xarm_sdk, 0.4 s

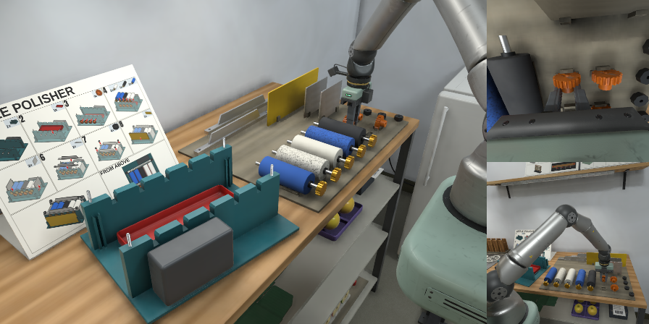R 475 -391 856, 0 0 -100, 0 -100 0, 21. Base. Camera 35 725 1408, 53 -67 -52, -79 -61 0
arm.set_servo_cartesian([475.5, -390.8, 856.4, 180.0, 0.0, 0.1])
arm.set_gripper_position(159)
base.move(0.0, 0.0, 0.0)

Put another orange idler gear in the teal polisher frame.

arm.set_servo_cartesian([482.4, -372.2, 910.1, 179.9, 0.0, 7.7])
arm.set_gripper_position(3)
